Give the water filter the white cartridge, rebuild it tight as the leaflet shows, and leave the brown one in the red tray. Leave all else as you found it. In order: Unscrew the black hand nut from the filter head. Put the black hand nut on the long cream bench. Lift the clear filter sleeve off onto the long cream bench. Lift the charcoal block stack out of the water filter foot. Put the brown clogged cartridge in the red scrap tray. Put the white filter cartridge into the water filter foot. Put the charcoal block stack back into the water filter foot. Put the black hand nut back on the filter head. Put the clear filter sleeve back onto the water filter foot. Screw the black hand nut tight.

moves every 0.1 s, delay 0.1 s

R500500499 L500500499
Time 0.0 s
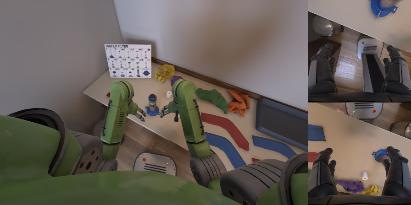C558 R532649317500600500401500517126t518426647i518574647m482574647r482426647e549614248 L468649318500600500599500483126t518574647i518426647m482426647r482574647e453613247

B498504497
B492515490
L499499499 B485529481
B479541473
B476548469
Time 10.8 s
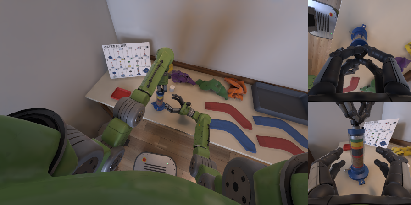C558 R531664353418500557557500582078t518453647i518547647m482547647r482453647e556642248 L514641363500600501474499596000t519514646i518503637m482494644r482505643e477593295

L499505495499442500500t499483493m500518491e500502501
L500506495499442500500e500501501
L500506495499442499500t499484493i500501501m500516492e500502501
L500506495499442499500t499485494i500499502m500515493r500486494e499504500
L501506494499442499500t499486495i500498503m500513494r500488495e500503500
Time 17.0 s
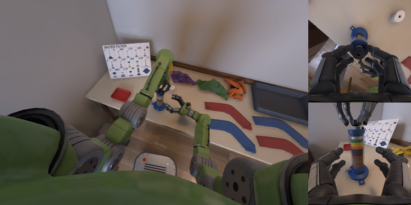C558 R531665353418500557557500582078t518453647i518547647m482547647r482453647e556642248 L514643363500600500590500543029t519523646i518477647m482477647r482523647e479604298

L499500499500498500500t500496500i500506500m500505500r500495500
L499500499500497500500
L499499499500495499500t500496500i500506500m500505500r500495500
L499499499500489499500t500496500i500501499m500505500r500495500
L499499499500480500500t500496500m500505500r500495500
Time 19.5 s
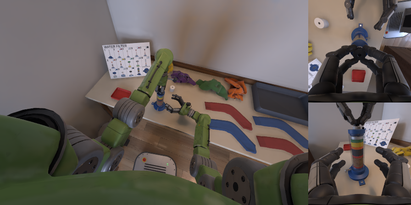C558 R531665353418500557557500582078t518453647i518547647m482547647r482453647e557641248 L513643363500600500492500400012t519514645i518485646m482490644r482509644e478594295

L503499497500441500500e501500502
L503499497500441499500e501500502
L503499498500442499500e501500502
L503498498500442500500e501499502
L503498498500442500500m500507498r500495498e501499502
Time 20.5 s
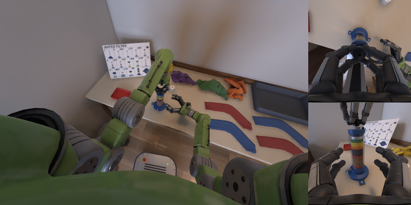C558 R531665353418500557557500582078t518453647i518547647m482547647r482453647e557641248 L514643363500600500600500495013t519514645i518485646m482491644r482509644e477592295

L501499499t499497499i500507498m500503499r500497499
L501499499500503500500t500501500i500501500m500500501r500499500
L501499499500507500500i500499500m500499500r500501500
L500499499500513500500t500502500i500499500m500498500r500502500
L500499499500530500500t500502500i500499500m500498500r500503500
Re500499501 L500500500500548500500t500503500i500499500m500497500r500503500e501512503
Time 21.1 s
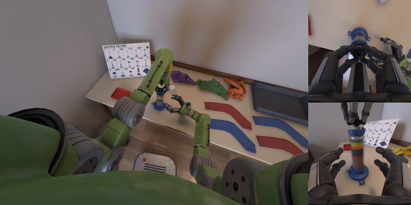C558 R531665353418500557557500582078t518453647i518547647m482547647r482453647e556642249 L513643363500600500598500481018t519516645i518482647m482490645r482511645e477593296

L500500500500557499500t500506500i500495499m500489501r500509501
L500499500500558499500t499505501i500495499m500487501r500509501
L500499500500558500500i500495499m500486502r500508501
Re500499501 L500499500500558500500i500498500e502513504
L500500499500558500500i500500501m500498501
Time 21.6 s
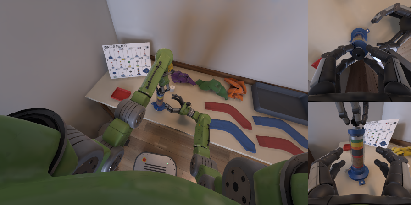C558 R531665353418500557557500582078t518453647i518547647m482547647r482453647e556641249 L514642363500600500535500406029t518522646i518476646m482476646r482520646e478599297

L499500498500557500500i500501500m500502500e501505502
L499499498500557500500i500501500m500503500r500501501
Re500504500 L499499499500557500500e500498501
L499500499500557500500
L499499499500557500500e500499501
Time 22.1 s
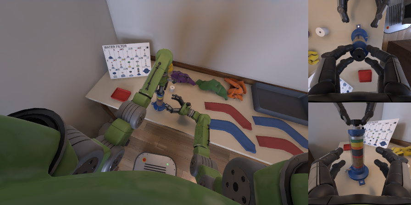C558 R531664353418500557557500582078t518453647i518547647m482547647r482453647e556641249 L514642363500600500437500423029t518522646i518477646m482477646r482522647e478600297

L500499499500557500500
L499500499500557500500e501499503
Re500503500 L499500499500557500500e500498501
L499499499500557500500
L500500499500557500500e501501503
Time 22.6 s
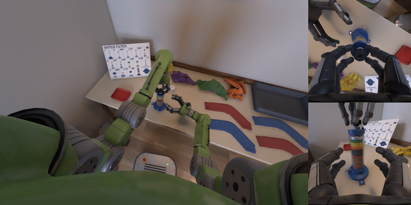C558 R531665353418500557557500582078t518453647i518547647m482547647r482453647e556642248 L513643363500600500401500516029t518522646i518477646m482477646r482522647e478601297

L500498500500557500500e500498502
L499499499500557500500e500499501
L499499498500557500500e500500500
L499499499500557500500e500500500
L499499499500557500500e500500501
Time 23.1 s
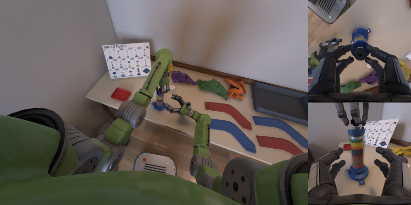C558 R531665353418500557557500582078t518453647i518547647m482547647r482453647e556642249 L513643363500600500465500594029t518522646i518477646m482477646r482522647e478601297

L499500499500557500500e500500501
L499499499500557499500
L499499499500557499500e500503502
Re500502500 L500499499501557500500
L500499499501558500500
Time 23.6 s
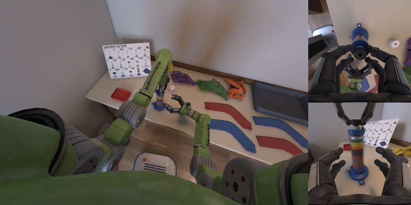C558 R531665353418500557557500582078t518453647i518547647m482547647r482453647e556642249 L513643363500600500564500577029t518522646i518477646m482477646r482522647e478603298

L499500499500553500500
L499499499500533500500
L499500499500513500500
hold
hold
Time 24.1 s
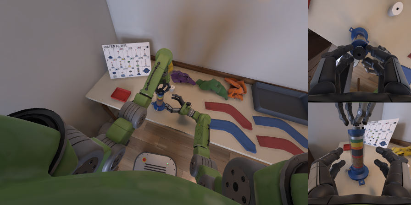C558 R531664353418500557557500582078t518453647i518547647m482547647r482453647e556641248 L513642363500600500597500525029t518522646i518477646m482477646r482522647e479605298

L499499498500498500500t500497500i500503500m500502500r500497500
Lt500495500i500505500m500505500r500494500
L499500499500497500500
L499500499500495500500t500495500i500505500m500505500r500494500
L499499499500489500500t500496500i500505500m500505500r500495500
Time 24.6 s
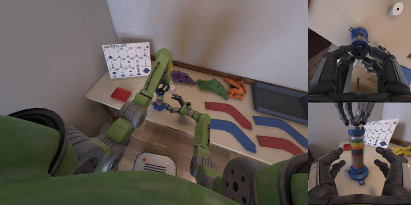C558 R531664353418500557557500582078t518453647i518547647m482547647r482453647e556641248 L513642363500600500596500529020t518518647i518481647m482481646r482517647e479605298

L500499499500480500500t501500500i500505500m500505500
L500499499500464500500t500497498i500504498m500503498r500496498
L499499498500449500500t500494498i500507497m500506498r500493497
L500499498500441500500t500494497i500508496m500506497r500492496
L500499498501440500500t500493498i500508497m500506498
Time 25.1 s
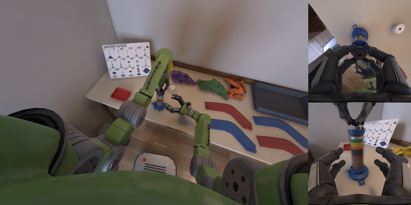C558 R531665353418500557557500582078t518453647i518547647m482547647r482453647e556641248 L513642363500600500561500579014t519516646i518485646m482488645r482512646e478600297

L499499498501440500500t500492497i500508497m500506498r500492497
L499498498500440500500i500509496m500506497r500491496
L499499498500440500500t499492497i500509497m500505498
L499499498500440500500
L499498498500441500500i500508497e500492500
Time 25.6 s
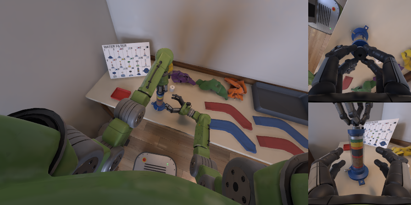C558 R531665353418500557557500582078t518453647i518547647m482547647r482453647e556641248 L513642363500600500457500590013t519515646i518487645m482490644r482511645e477593295

L499498497500441500500e500498501
L499499497500440500500e500499501
L499499496500440500500e500499501
L499498496500440500500e500501501
L499498496500440500500e500501501
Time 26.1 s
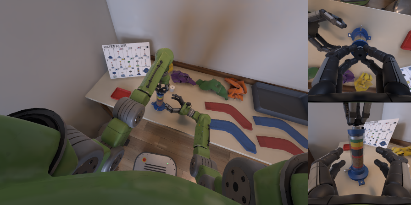C558 R531665353418500557557500582078t518453647i518547647m482547647r482453647e556641247 L513642363500600500400500503012t519515646i518487645m482490644r482511645e477593295

L500498496500440500500e500499501
L501499496500440500500m500507497r500493497e501500501
L501499496500440499500e501501501
L501498496500440499500e500499501
L502498496500441500500e501500501
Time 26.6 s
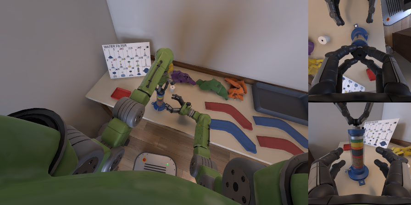C558 R531664353418500557557500582078t518453647i518547647m482547647r482453647e556641248 L513642363500600500453500412012t519514646i518485646m482489645r482510645e477593295

L502499497500441500500i500511496r500494498e502501502
L502498497500440500500e501499502
L502498497500440500500e501499502
L502499498500440500500i500510496r500495498e501500502
L502498498500440500500e501500501
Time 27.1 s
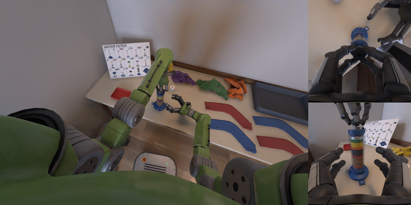C558 R531665353418500557557500582078t518453647i518547647m482547647r482453647e556641248 L513642363500600500556500417012t519514646i518485646m482489645r482509645e477593295

L501498498500440500500e501499501
L501499498500444500500
L501499498501464500500
hold
L500498499500498500500
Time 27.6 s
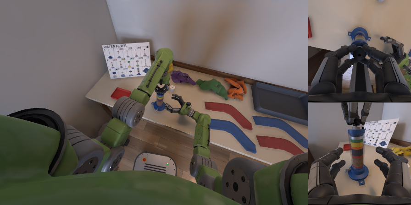C558 R531665353418500557557500582078t518453647i518547647m482547647r482453647e556641248 L513642363500600500599500490013t519514646i518485646m482489644r482509645e477591295

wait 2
Lt500496498i500506498m500504498r499500500
hold
Lt500498499i500503499m500502499
L500499499500502499500t500499500i500501500m500501500
L501499498500504499500t500501500i500499500m500499500r500500499
